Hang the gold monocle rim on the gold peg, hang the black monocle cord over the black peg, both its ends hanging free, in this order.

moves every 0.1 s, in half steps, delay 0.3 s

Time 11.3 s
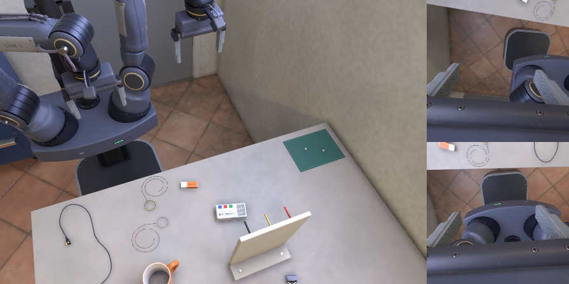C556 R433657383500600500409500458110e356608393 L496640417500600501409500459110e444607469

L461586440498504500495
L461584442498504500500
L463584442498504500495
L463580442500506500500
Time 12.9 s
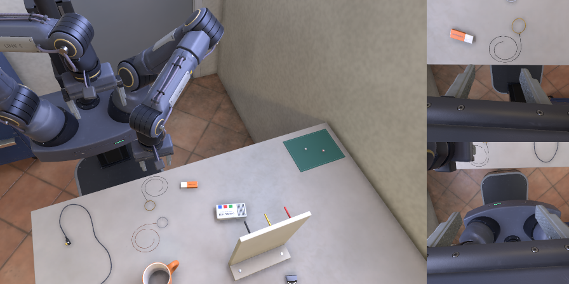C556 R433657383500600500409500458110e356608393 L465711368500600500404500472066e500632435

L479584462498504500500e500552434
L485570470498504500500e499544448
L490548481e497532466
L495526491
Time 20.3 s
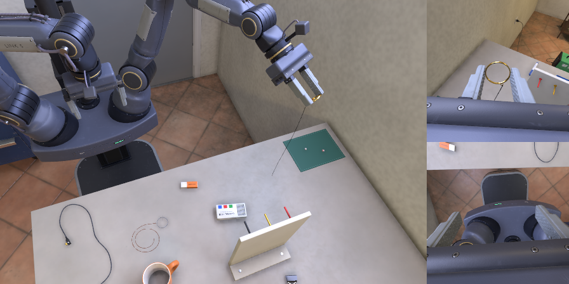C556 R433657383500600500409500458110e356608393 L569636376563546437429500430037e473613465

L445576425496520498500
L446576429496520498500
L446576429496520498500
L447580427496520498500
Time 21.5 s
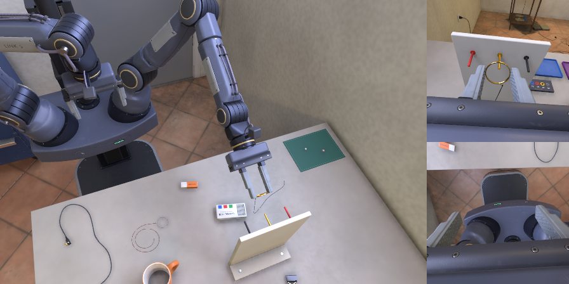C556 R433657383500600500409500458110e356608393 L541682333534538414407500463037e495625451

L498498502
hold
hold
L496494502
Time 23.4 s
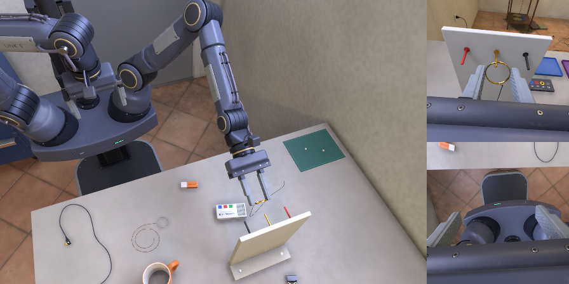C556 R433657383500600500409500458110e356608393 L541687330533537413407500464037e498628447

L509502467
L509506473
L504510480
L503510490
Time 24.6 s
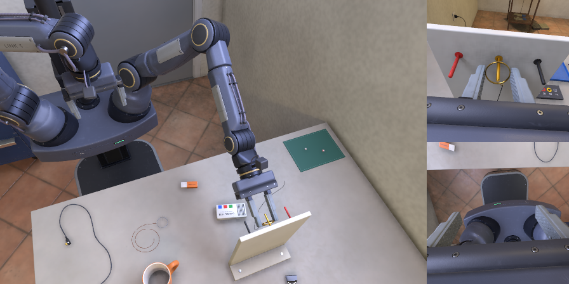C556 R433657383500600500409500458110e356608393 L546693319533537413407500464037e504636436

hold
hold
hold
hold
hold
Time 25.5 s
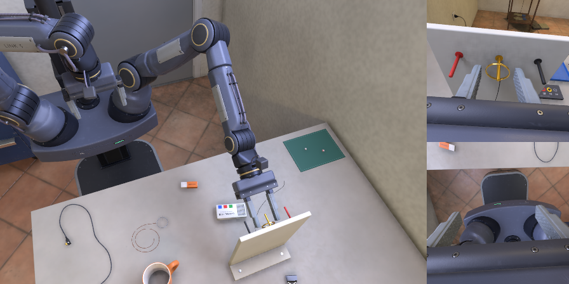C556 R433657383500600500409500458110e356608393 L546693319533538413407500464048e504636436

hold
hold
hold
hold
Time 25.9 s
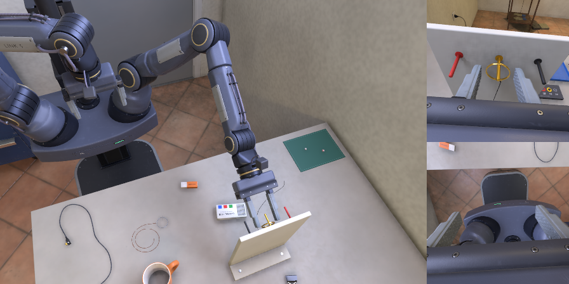C556 R433657383500600500409500458110e356608393 L546693319533538413407500464048e504636436

hold
hold
hold
hold
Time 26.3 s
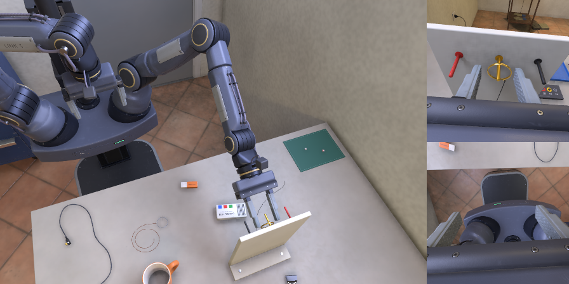C556 R433657383500600500409500458110e356608393 L546693319533538413407500464048e504636436

hold
hold
hold
hold
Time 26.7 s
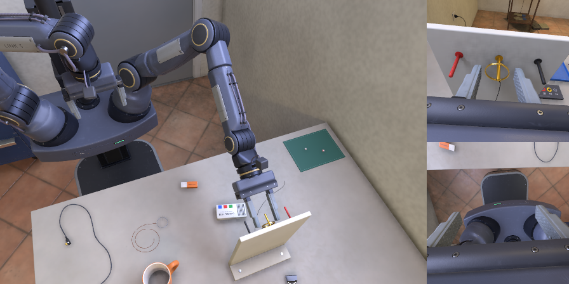C556 R433657383500600500409500458110e356608393 L546693319533538413407500464048e504636436

hold
L490498523
L482502545
L481512556508502501500
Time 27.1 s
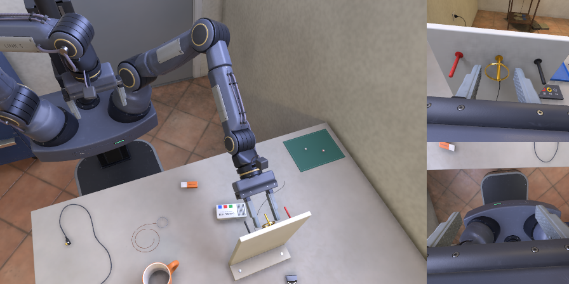C556 R433657383500600500409500458110e356608393 L546693319533538413407500464048e504636436

L485528553518508502496
L496542540530512503500
L504548526534514503493
L506550519536514503500e520524496
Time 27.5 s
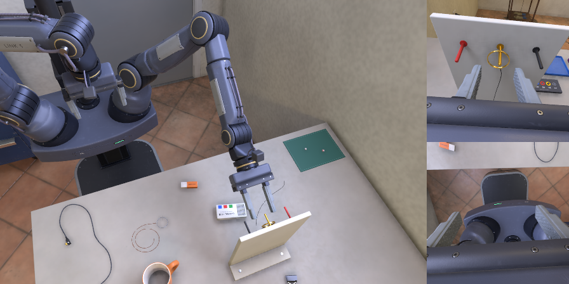C556 R433657383500600500409500458110e356608393 L544694326533539414406500465048e503633442

L508554521538514504497
L508552523538514504500
L506550521538516504500
L508550521538516504500
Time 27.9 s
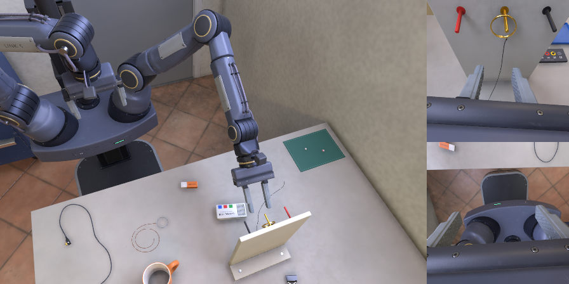C556 R433657383500600500409500458110e356608393 L544704333524559423403505475041e506636444

L508550523536514503495
L508550525536514503500
L508550523538514504497
L508550523538514504500
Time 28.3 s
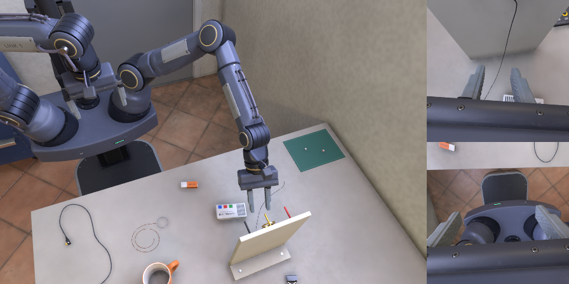C556 R433657383500600500409500458110e356608393 L547716337514578439401508487038e509641440

L508550523538514504500
L510548525538514504500
L510546525536514501495
L510544523534514501500
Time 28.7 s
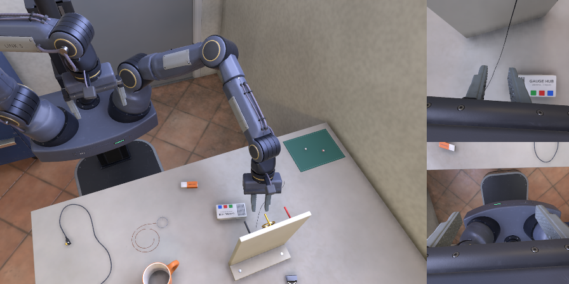C556 R433657383500600500409500458110e356608393 L549727342507592461400507500030e511648431

L508540523532512503500
L506532519526510502500
L503520512518508502500
L501508506
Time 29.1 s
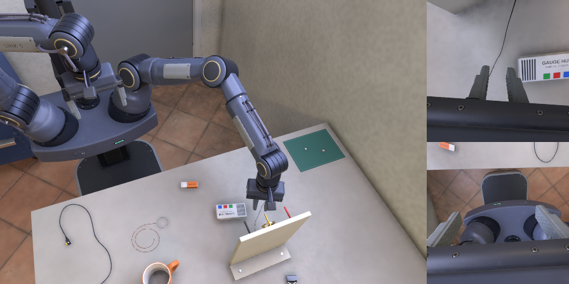C556 R433657383500600500409500458110e356608393 L551737347502599486401504512025e512657420

hold
hold
hold
hold
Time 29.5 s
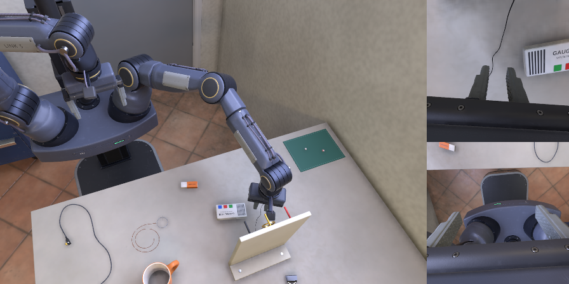C556 R433657383500600500409500458110e356608393 L553742349499600499402500518025e511664413

hold
L498498502
hold
hold
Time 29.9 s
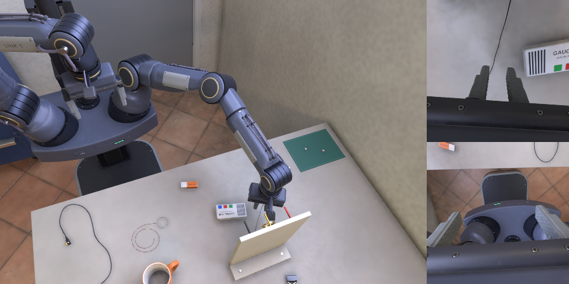C556 R433657383500600500409500458110e356608393 L553742349500600499402500517025e511664413

hold
hold
hold
hold
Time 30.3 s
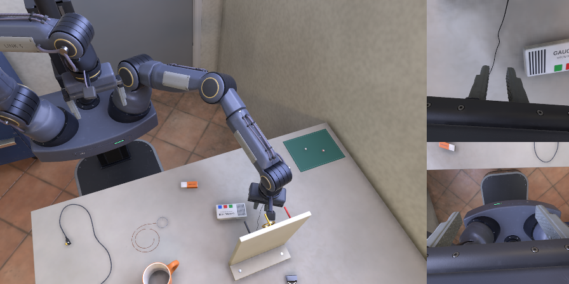C556 R433657383500600500409500458110e356608393 L553742349500600499402500517025e511664414

hold
hold
hold
hold
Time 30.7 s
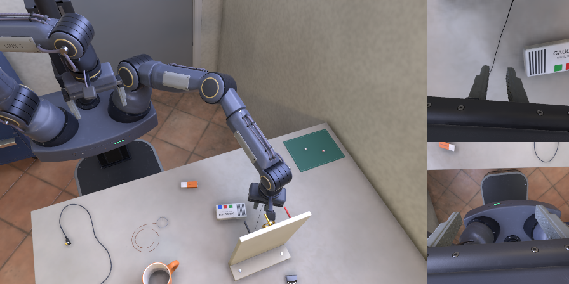C556 R433657383500600500409500458110e356608393 L553742349500600499402500517025e511664414

hold
hold
hold
hold
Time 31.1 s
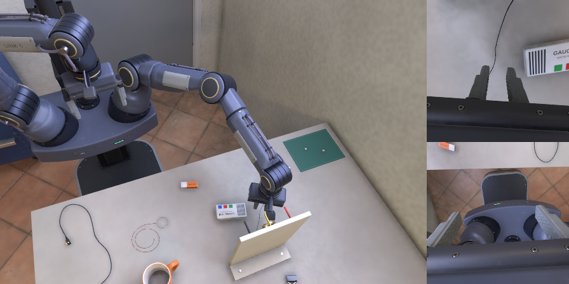C556 R433657383500600500409500458110e356608393 L553742349500600499402500517025e511664414

hold
hold
hold
hold
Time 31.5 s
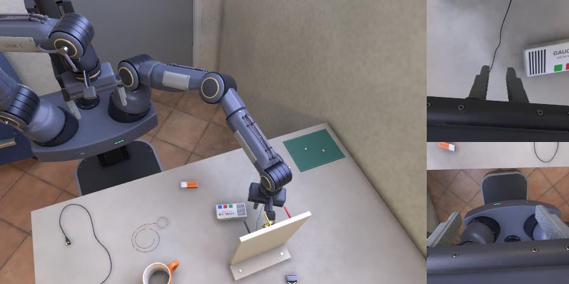C556 R433657383500600500409500458110e356608393 L553742349500600499402500517025e511664414

hold
hold
hold
hold
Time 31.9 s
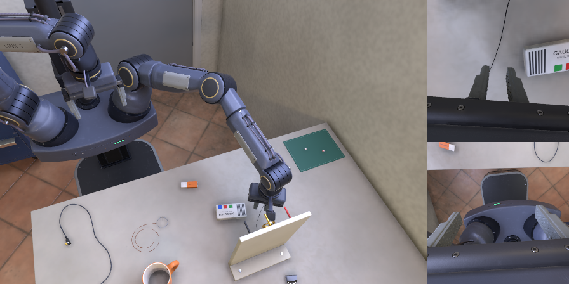C556 R433657383500600500409500458110e356608393 L553742349500600499402500517025e511664414

hold
hold
hold
hold
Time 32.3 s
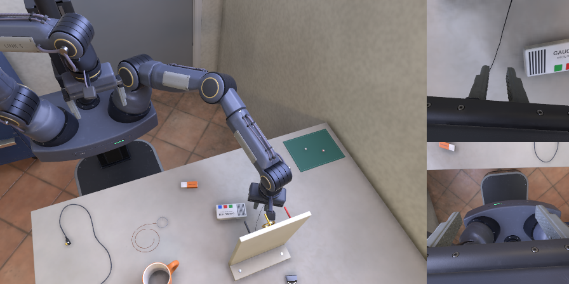C556 R433657383500600500409500458110e356608393 L553742349500600499402500517025e511664414

hold
hold
hold
hold
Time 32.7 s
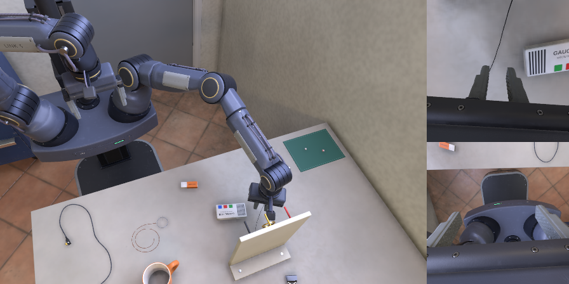C556 R433657383500600500409500458110e356608393 L553742349500600499402500517025e511664414

hold
hold
hold
hold
hold
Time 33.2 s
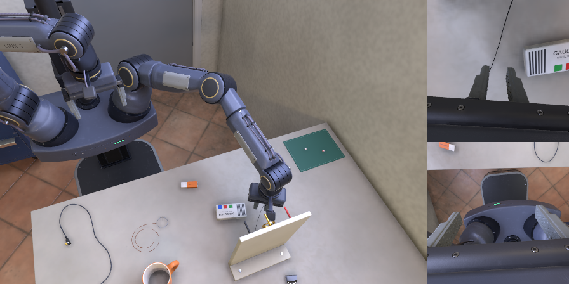C556 R433657383500600500409500458110e356608393 L553742349500600499402500517025e511664414

hold
hold
hold
hold
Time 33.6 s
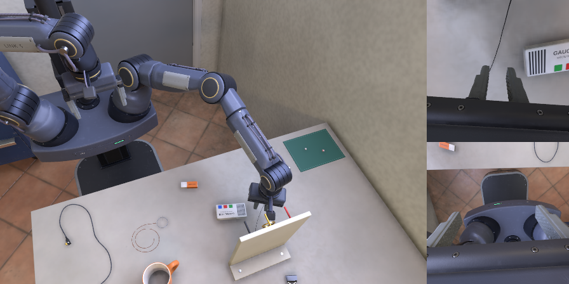C556 R433657383500600500409500458110e356608393 L553742349500600499402500517025e511664414

hold
hold
hold
hold
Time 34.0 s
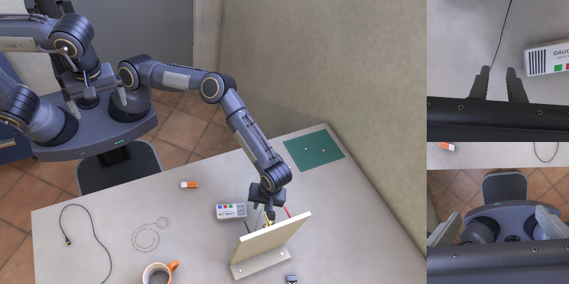C556 R433657383500600500409500458110e356608393 L553742349500600499402500517025e511664414

hold
hold
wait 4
L502516500502502500500
L506532499502504500500
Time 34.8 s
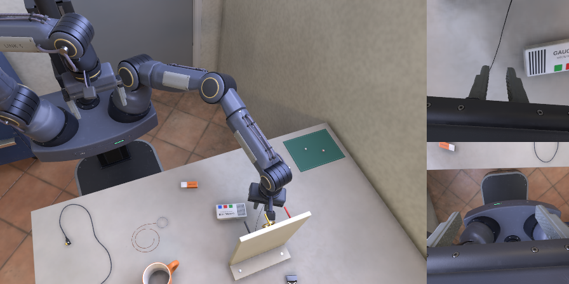C556 R433657383500600500409500458110e356608393 L553742349500600499402500517025e511664414

L506542499500506500500
L506536501498506498500
L502530502
L500522500
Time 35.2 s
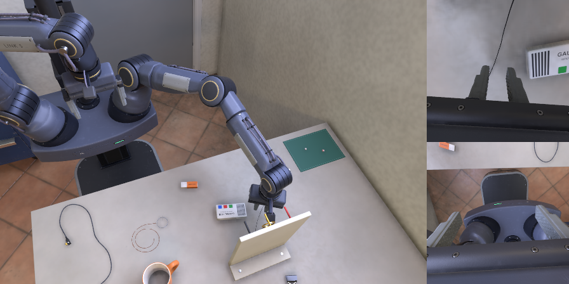C556 R433657383500600500409500458110e356608393 L554746349499600500402499519025e511667412

hold
L498502502
hold
L498502502500500500475
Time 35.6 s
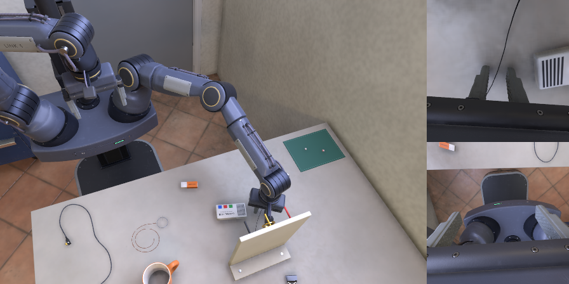C556 R433657383500600500409500458110e356608393 L555753349500600500402500521025e512671411

hold
hold
hold
hold
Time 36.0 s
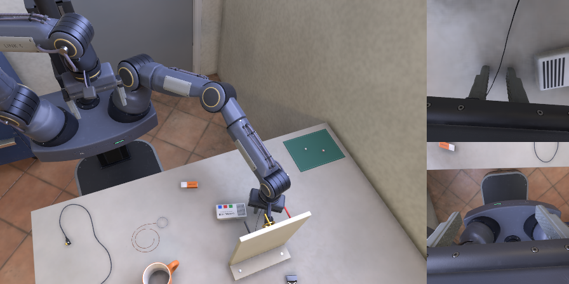C556 R433657383500600500409500458110e356608393 L555753349500600500402500521025e512671411

hold
hold
hold
hold
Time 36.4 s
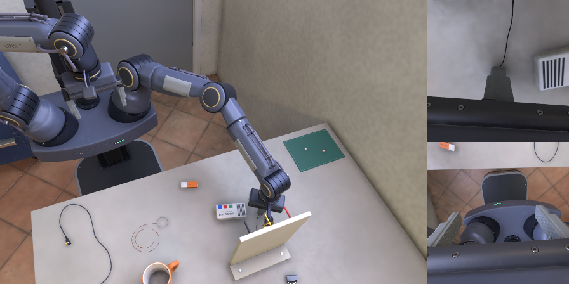C556 R433657383500600500409500458110e356608393 L555753349500600500402500521000e512671411

hold
hold
hold
hold
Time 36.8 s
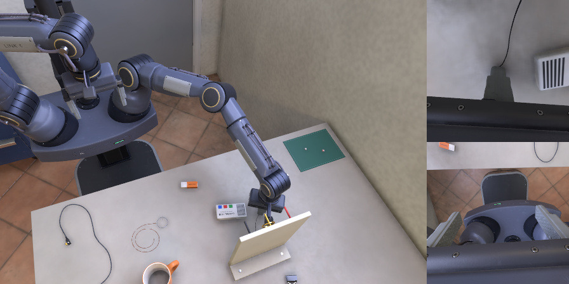C556 R433657383500600500409500458110e356608393 L555753349500600500402500521000e512671411

hold
hold
hold
L492490499498492502500
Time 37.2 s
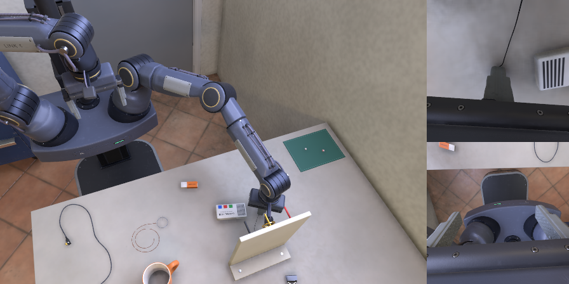C556 R433657383500600500409500458110e356608393 L555753349500600500402500521000e512671411

L486478497496484502500
L478458494494474503500
L473446491491466505500
L471442489491464507500e498464520
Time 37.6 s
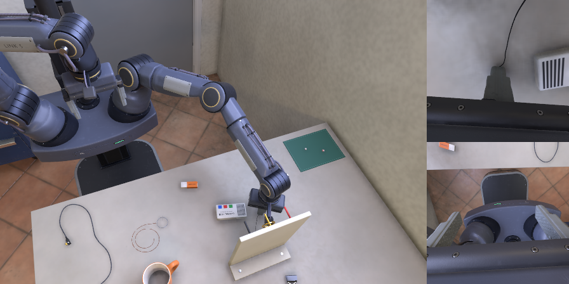C556 R433657383500600500409500458110e356608393 L554752349499600499402499519000e512671411

L471442489491464507500
L471442491491462507500
L471442491489462507500
L469442489489462507500
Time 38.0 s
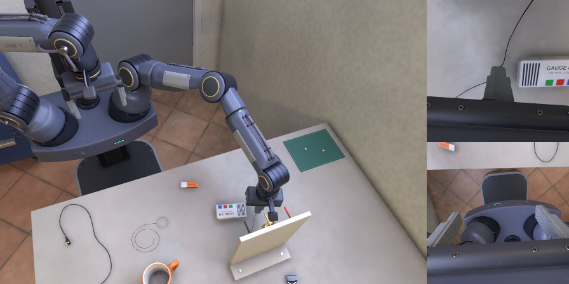C556 R433657383500600500409500458110e356608393 L550743347497600494400497498000e511663415

L471440489491462507500
L471442489491462507500
L471442489491462507500
L471440489489462507500
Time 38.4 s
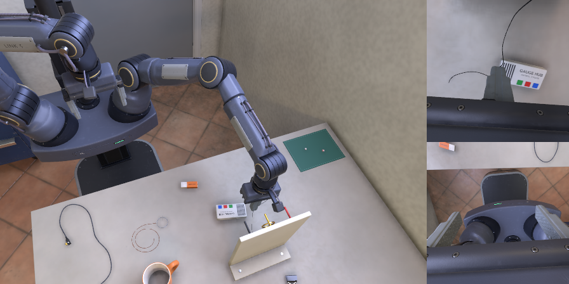C556 R433657383500600500409500458110e356608393 L544731345495599485405491471000e510654420

L471440491491462505500
L473442491491462505500
L471442489489464507500
L473442491489464507500
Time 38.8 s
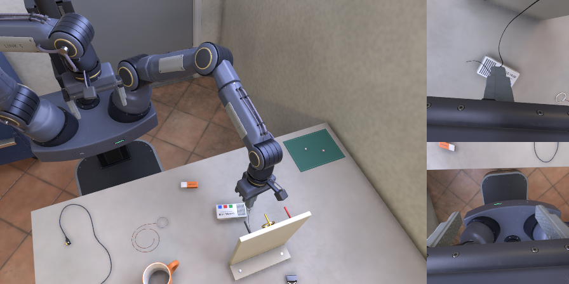C556 R433657383500600500409500458110e356608393 L538719342495597478417483447000e506645424

L473440491491462507500
L473442489491462507500
L471440489491462507500
L473438487491462507500e477474514
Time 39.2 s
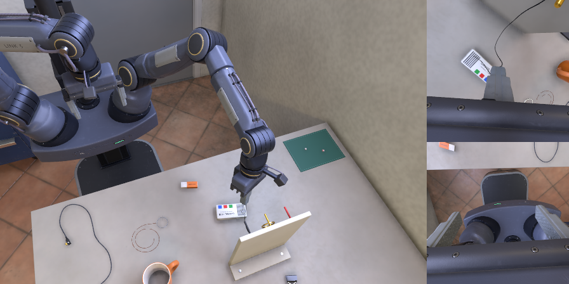C556 R433657383500600500409500458110e356608393 L533707340498595470436475427000e501636428

L475440484489462505500
L482448478489462505500
L486458475491462507500
L495470471491462507500
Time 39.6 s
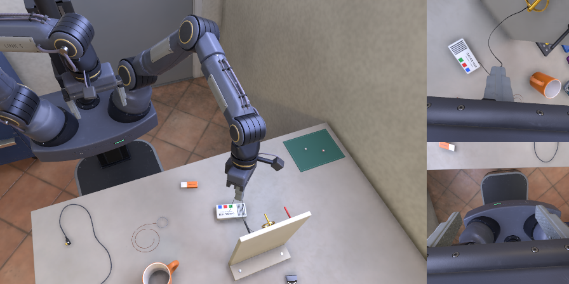C556 R433657383500600500409500458110e356608393 L528695338502593464459468414000e495629430

L503482470491464505500
L509490463489464505500
L514494457489464505500
L514496457493470505500
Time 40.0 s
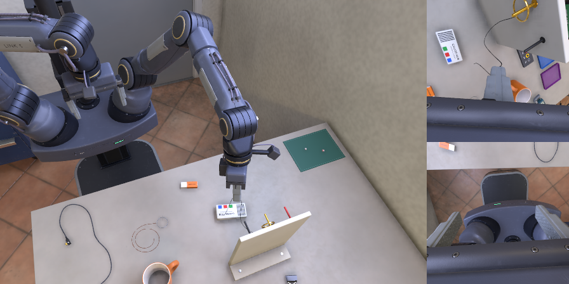C556 R433657383500600500409500458110e356608393 L525687332509591459486461409000e491626429

L514496459496478504500
L514498459496488502500
L514500459
L511506467
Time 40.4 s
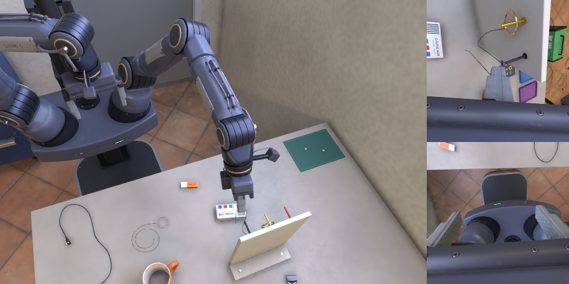C556 R433657383500600500409500458110e356608393 L528685324515589457510455411000e490628422

L508508475
hold
hold
hold
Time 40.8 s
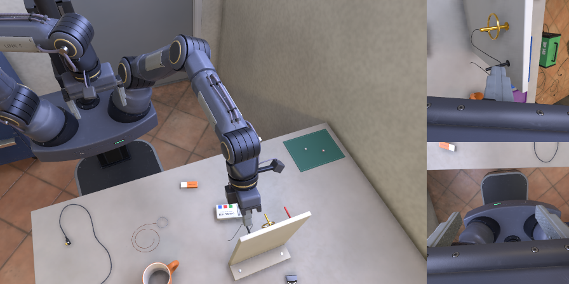C556 R433657383500600500409500458110e356608393 L531686316517588456516454413000e490634413

L498498502
hold
L498500500
hold
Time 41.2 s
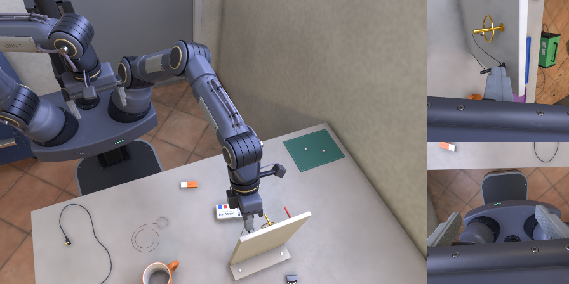C556 R433657383500600500409500458110e356608393 L532687314517588456515454413000e490636412

hold
hold
hold
hold
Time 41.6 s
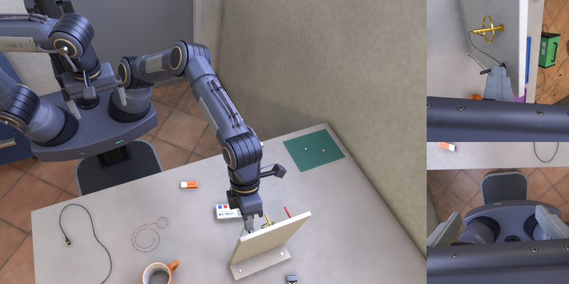C556 R433657383500600500409500458110e356608393 L532687314517588456515454413000e490636411

hold
hold
hold
hold
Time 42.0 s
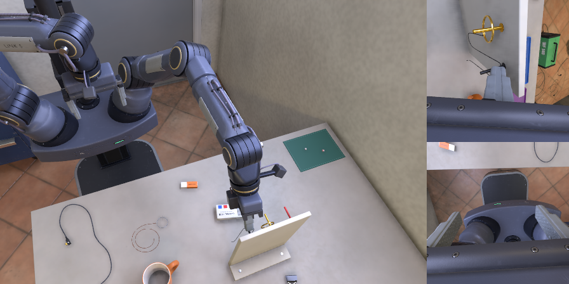C556 R433657383500600500409500458110e356608393 L532687314517588456515454413000e490636411

hold
hold
hold
hold
